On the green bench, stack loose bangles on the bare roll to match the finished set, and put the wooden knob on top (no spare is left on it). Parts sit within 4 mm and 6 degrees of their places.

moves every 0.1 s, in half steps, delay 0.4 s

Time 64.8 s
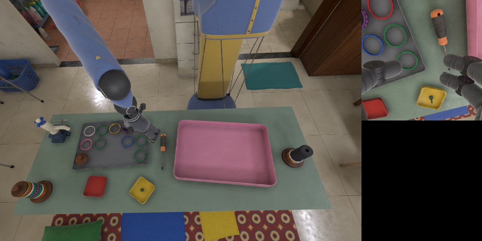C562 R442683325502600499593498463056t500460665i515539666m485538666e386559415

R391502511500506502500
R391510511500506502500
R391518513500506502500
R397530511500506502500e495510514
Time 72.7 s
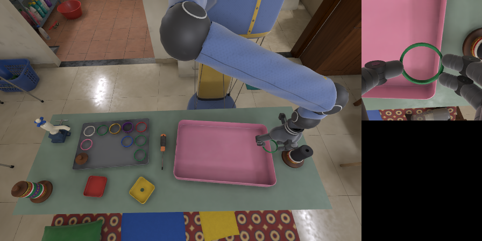C562 R601688312501600500600499490052t500462664i515537666m485537665e502560337

R607502495e607514515
R581510497
R551510496
R522510498
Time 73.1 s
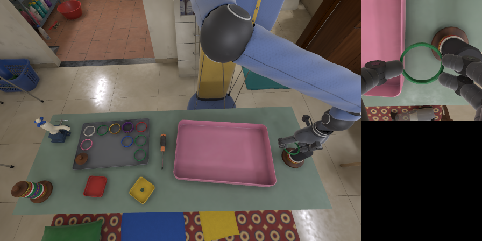C562 R628688309501600500600499495052t500462664i515537666m485537665e532563338

R506502501
hold
hold
R498506502
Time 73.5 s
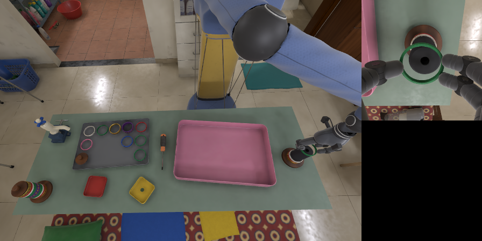C562 R643690308501600500600499495052t500462664i515537666m485537665e545565340

R496516502
R496524502t500504498i500496498m500497499
R500524502
R502524502i500496499
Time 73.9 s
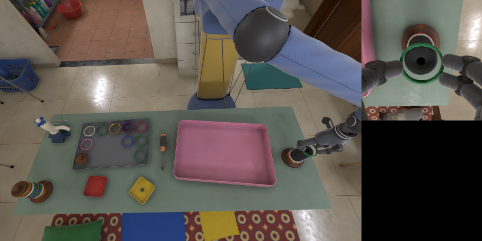C562 R643690308501600499600499495052t500462664i515537666m485537665e545566340

R500526502t500504499i500497499
R500538502
R500550502m500498499
R500560502
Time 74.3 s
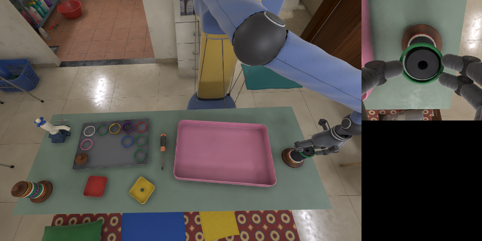C562 R643695308501600500600499495052t500462664i515537665m485537665e545569340

R500560502e516538505
R500550502
R500534502t500502499i500497499
Rt500501500i500499500m500499500
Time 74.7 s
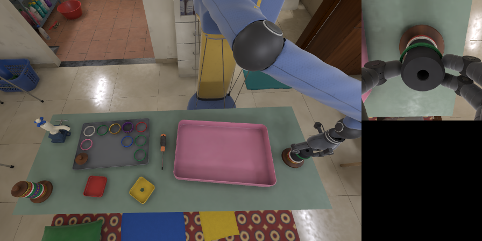C562 R643703308501600500600499495052t500462664i515537665m485537665e546575341

R500498502500500500500t500499501i500501501m500501501
R500492502t500499503i500502504m500502504
Rt500496506i500501504m500501504
Rt500494508i500505508m500505508
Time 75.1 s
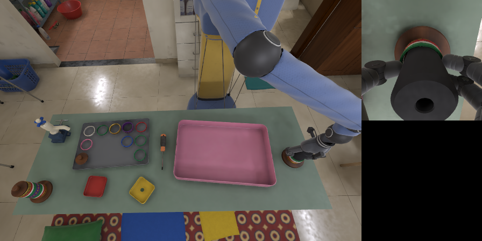C562 R643715308501600500600499495053t500462663i515538665m485537665e548581342

Rt500495506
Rt500497504m500504505
hold
R502496502
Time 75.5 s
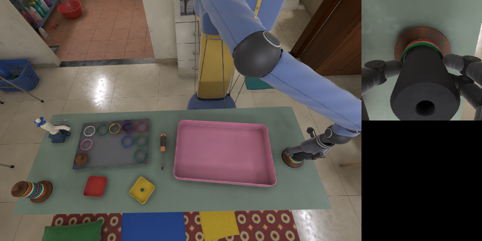C562 R642714308501600500600499495058t500459668i515540669m485539669e548581341

R502486502
R500470502t500500499
R500444502
R500422504t500499500
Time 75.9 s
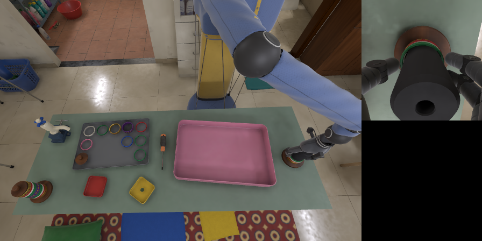C562 R642714308501600500600499495067t500454674i515544675m485544675e548581341

R500402504
R496392504t500503496i500497495m500497495e486430497
R469404507t500506492i500495492m500495492
R435426512502504500500
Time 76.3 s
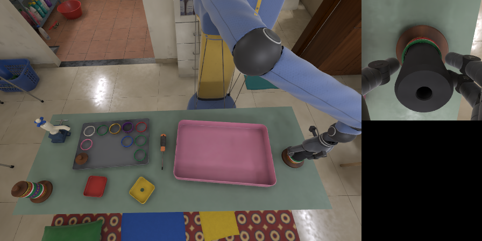C562 R643708308501600500600499495067t500455673i515544675m485544675e547577341

R402458518502508500500t500503499i500499500m500499500
R388480518502508500500t500506500i500496501m500496501e391484489
R384496520502510500500t500500499i500499499m500499498
R386498520502510502500t500500501i500497498m500498498
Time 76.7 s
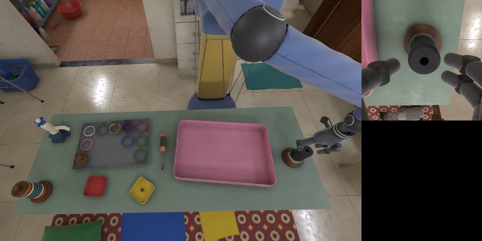C562 R638686309501600499600498495058t500459668i515540669m485540669e535561339

R388498522502510502500t500495501i500501498m500501497
R390500523502510500500t500499500i500501500m500501500e395498505
R388500522502510500500t500499497i500502499m500501499e391496511
R388498520502510502500e392494515
